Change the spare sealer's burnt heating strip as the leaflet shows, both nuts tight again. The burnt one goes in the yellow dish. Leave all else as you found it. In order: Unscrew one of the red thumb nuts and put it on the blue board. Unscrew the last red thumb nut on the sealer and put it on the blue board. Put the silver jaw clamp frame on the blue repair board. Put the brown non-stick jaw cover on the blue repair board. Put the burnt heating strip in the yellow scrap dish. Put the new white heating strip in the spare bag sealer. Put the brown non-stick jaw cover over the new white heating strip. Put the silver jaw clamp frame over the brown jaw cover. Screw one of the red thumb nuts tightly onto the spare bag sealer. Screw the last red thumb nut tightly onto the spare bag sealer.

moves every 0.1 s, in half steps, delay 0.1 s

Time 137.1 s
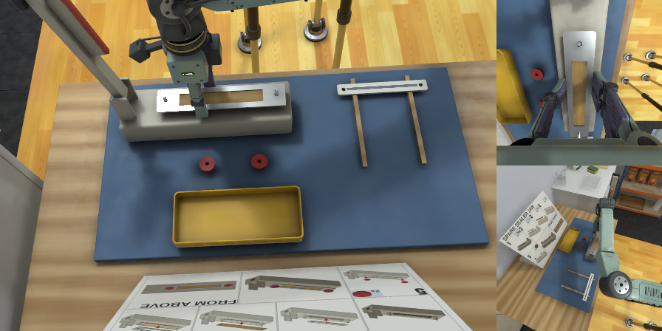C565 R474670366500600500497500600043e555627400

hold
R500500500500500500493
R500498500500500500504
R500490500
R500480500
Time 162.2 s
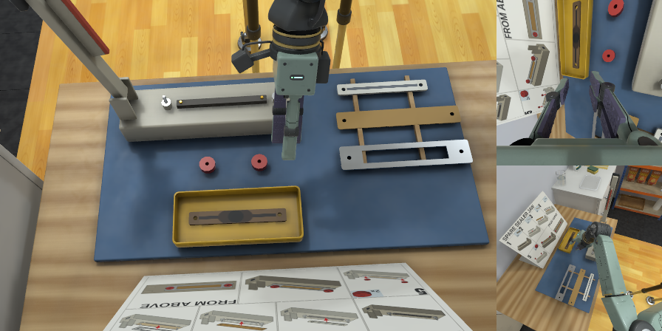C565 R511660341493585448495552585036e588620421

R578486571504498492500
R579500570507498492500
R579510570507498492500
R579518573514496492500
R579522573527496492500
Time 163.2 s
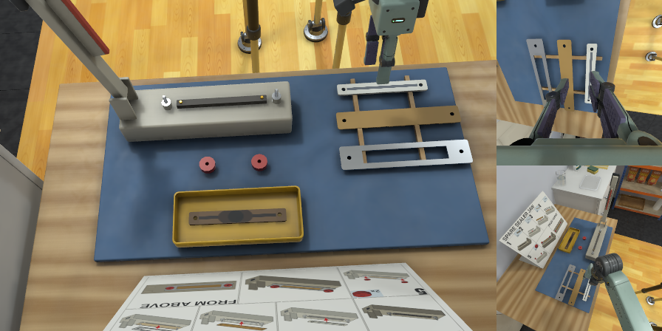C565 R550668377502599485497515599036e610621451

R508540509
R503520503506500501500
hold
hold
hold
R500500500
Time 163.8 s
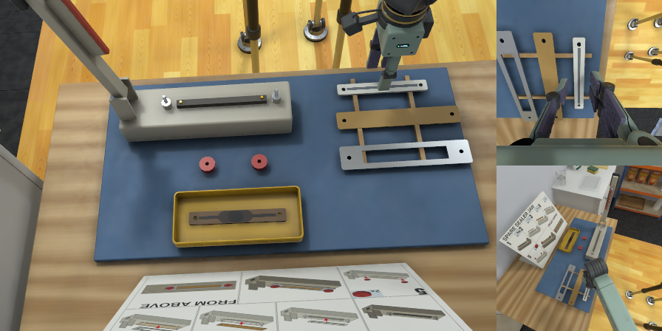C565 R552675379500600500497500600036e610624447

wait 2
R500518500
R500536500
R500544500
R500538500
R500526500
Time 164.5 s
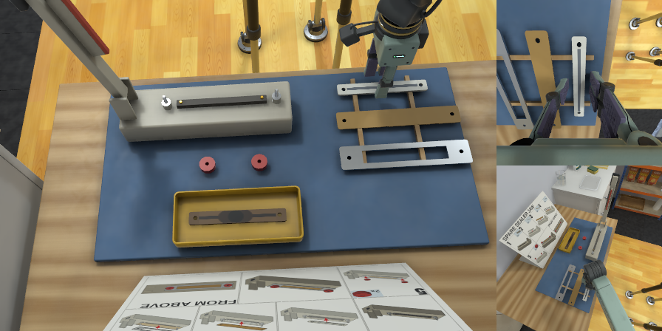C565 R552682379500600500497500600036e610627447

R502514499
R500506500
R500502500
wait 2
R500500500500500500480
hold
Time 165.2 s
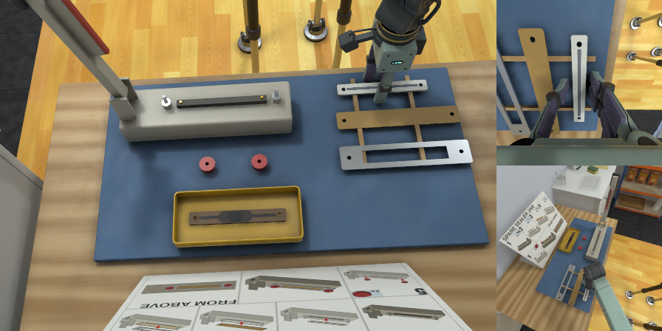C565 R552685379500600500497500600036e611629447

hold
hold
hold
hold
R500500500500500500493
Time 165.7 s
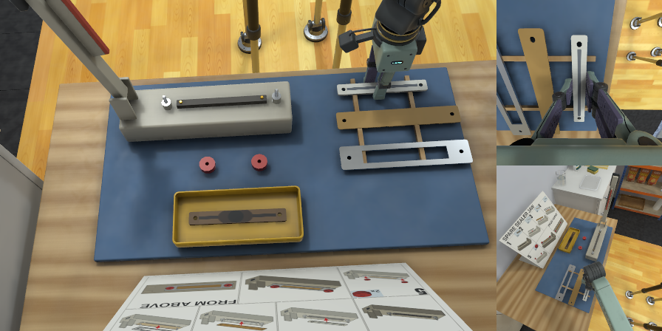C565 R552685379500600500497500600021e611629447

R500500500500500500504
R500490500
R500474500
R500464500
R500466500
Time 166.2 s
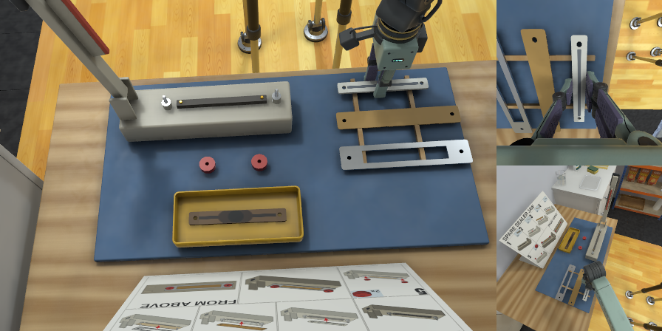C565 R552682379500600500497500600021e611628447

R500478500
hold
R500498500
hold
hold
R482484497
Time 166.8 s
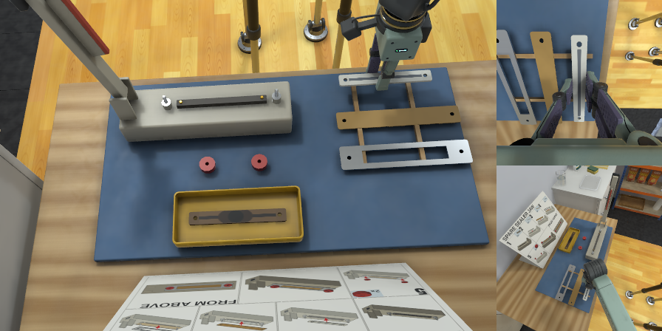C565 R552677379500600500497500600021e610626447

R461466493
R440448489502500499500
R425442486
R412450483
R405466484
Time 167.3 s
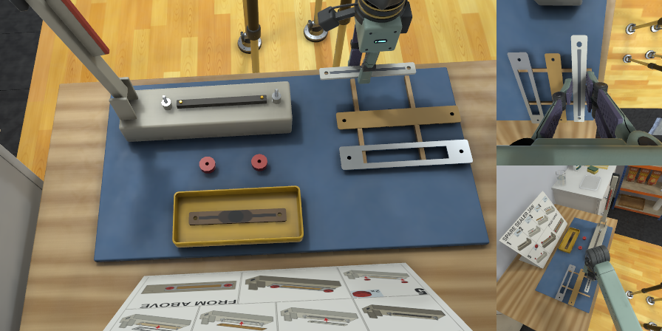C565 R540668377500600500497500600021e603619439

R398482482
R395494481
R395500481
R395500481
R395498481
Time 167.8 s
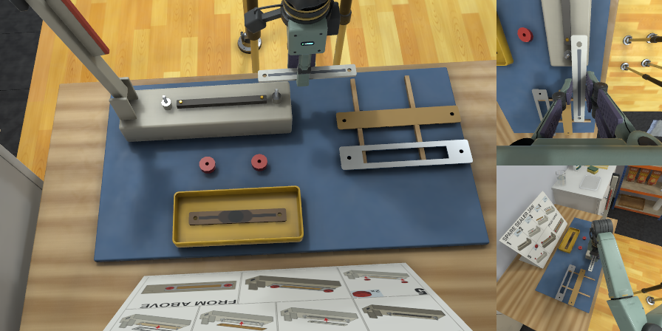C565 R514663372501600501497499600021e586614423

R395498481
R398500482e425526442
R404502482e425532445
R426520488
R455534492
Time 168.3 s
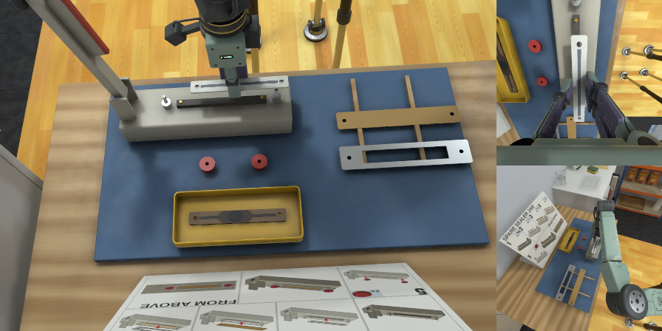C565 R486663367501600501497499600021e565616408

R481532495
R496522498
R500510500
hold
hold
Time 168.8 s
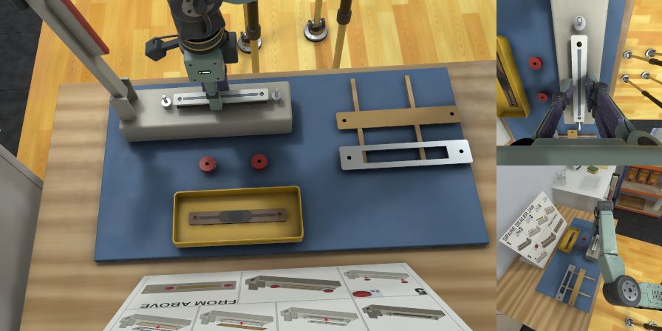C565 R480669366500600500497500600021e560619405

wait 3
R500504500
R501508502498500501500
R501510502
R500510500
hold
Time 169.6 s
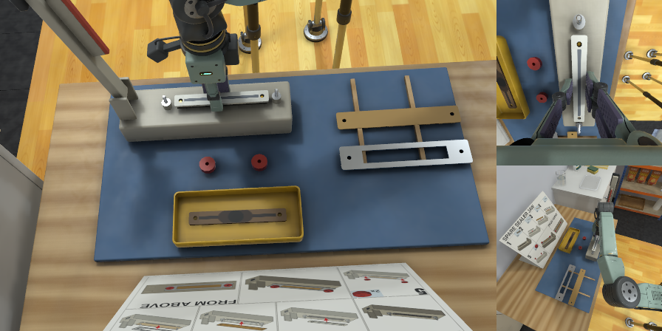C565 R480671367500600500497500600021e561620405

hold
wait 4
R500502500500500500514
R500502500500498500511
hold
hold
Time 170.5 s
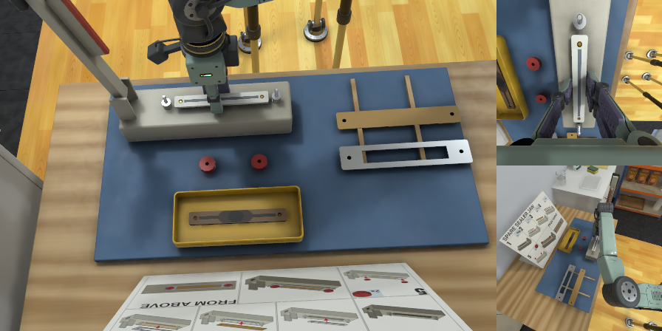C565 R480672366500600500496500600028e561620405

hold
hold
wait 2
R503476500500502500516
R512452498498502501500
R546444496479500506500
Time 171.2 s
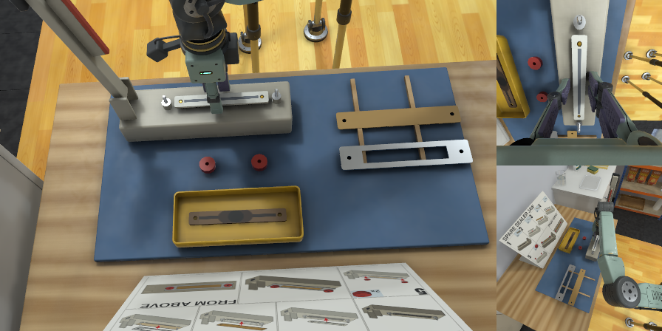C565 R480668366500600500497500600033e561619405

R583456495463500512500e609498556
R605464493453500512500e629524568
R608470490452498508500e622526579
R608476490456498502500
R606480492462498497500
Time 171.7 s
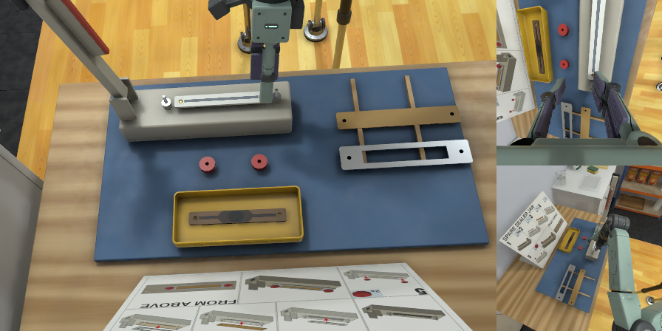C565 R504658364492593464495536593048e587620420

R607492493478498492500
R609502495496496488500
R609520495516496487500
R608532498531498488500
R602542500543498493500e510504512
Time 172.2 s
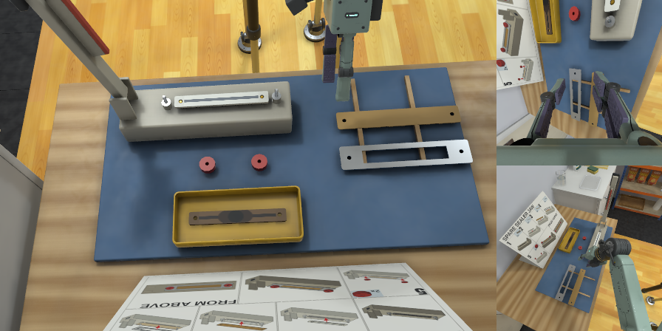C565 R533658363499590457496543590048e604623439

R597548499549498497500e502504499
R570558501551500500500
R535564502547500504500
R514550502531500503500
R504530502
